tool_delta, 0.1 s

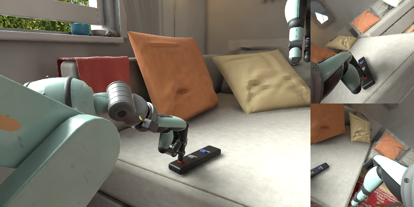R 255 8 406, 0 100 0, 60 0 80, 96, tips 15 -12 123, 21 106 124, 4 106 125, -13 107 122. L 54 248 514, 19 97 17, -75 26 -61, 0, tips 21 -44 80, 18 -46 124, 6 -43 74, -10 -40 66. Camera 284, -1 21 98, 100 3 0

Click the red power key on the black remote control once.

R500500500500500500500 L499482493500500500500t500500500i500498501m500500500r500500499
